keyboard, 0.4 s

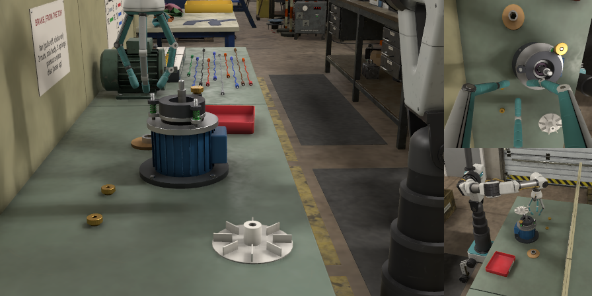R -156 256 1153, -1 100 0, 89 1 -45, 44, tips 0 -28 199, 25 15 200, -24 14 199. Base. Camera 466, 0 32 95, 100 1 0

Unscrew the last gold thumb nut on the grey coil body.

> d61 r15 w61 e40
